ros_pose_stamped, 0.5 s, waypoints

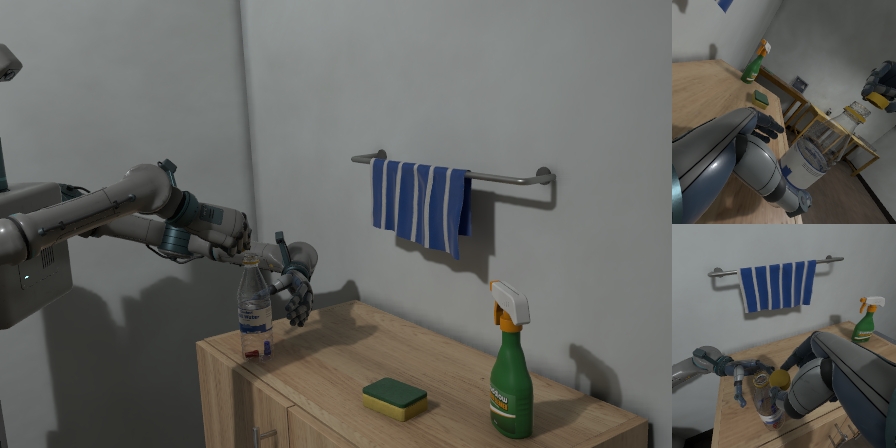R 545 -30 245, -5 67 -74, 100 7 0, 6, tips 16 30 121, 15 71 123, 7 32 70, -8 29 65, -17 31 56. L 584 64 96, -52 -82 -24, -84 54 -1, 90, tips 15 5 122, 21 -99 120, 4 -100 123, -12 -101 120, -28 -98 100. Camera 946 -1312 561, -16 97 -21, 99 15 -5
right_pose: {position: {x: 0.5451, y: -0.0305, z: 0.2453}, orientation: {x: -0.636, y: -0.683, z: -0.244, w: 0.264}}
right_gripper: {position: 0.0064}
right_thumb: {thumb_x: 0.0158, thumb_y: 0.0299, thumb_z: 0.1212}
right_index: {index_x: 0.0154, index_y: 0.0707, index_z: 0.1226}
right_middle: {middle_x: 0.0070, middle_y: 0.0319, middle_z: 0.0698}
right_ring: {ring_x: -0.0080, ring_y: 0.0286, ring_z: 0.0645}
right_little: {little_x: -0.0170, little_y: 0.0313, little_z: 0.0563}
left_pose: {position: {x: 0.5843, y: 0.0640, z: 0.0958}, orientation: {x: 0.376, y: -0.692, z: 0.298, w: 0.539}}
left_gripper: {position: 0.0898}
left_thumb: {thumb_x: 0.0151, thumb_y: 0.0051, thumb_z: 0.1218}
left_index: {index_x: 0.0212, index_y: -0.0993, index_z: 0.1201}
left_middle: {middle_x: 0.0040, middle_y: -0.1001, middle_z: 0.1226}
left_ring: {ring_x: -0.0125, ring_y: -0.1007, ring_z: 0.1196}
left_little: {little_x: -0.0283, little_y: -0.0982, little_z: 0.1003}

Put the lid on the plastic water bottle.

right_pose: {position: {x: 0.5451, y: -0.0304, z: 0.2453}, orientation: {x: -0.636, y: -0.683, z: -0.244, w: 0.264}}
right_gripper: {position: 0.0000}
right_thumb: {thumb_x: 0.0169, thumb_y: 0.0430, thumb_z: 0.1168}
right_index: {index_x: 0.0171, index_y: 0.0567, index_z: 0.1200}
right_middle: {middle_x: 0.0069, middle_y: 0.0321, middle_z: 0.0704}
right_ring: {ring_x: -0.0082, ring_y: 0.0286, ring_z: 0.0635}
right_little: {little_x: -0.0165, little_y: 0.0313, little_z: 0.0571}
left_pose: {position: {x: 0.5603, y: 0.0271, z: 0.0919}, orientation: {x: 0.377, y: -0.689, z: 0.302, w: 0.541}}
left_gripper: {position: 0.0896}
left_thumb: {thumb_x: 0.0152, thumb_y: 0.0049, thumb_z: 0.1215}
left_index: {index_x: 0.0212, index_y: -0.1000, index_z: 0.1202}
left_middle: {middle_x: 0.0040, middle_y: -0.1006, middle_z: 0.1222}
left_ring: {ring_x: -0.0126, ring_y: -0.1006, ring_z: 0.1194}
left_little: {little_x: -0.0283, little_y: -0.0985, little_z: 0.1004}
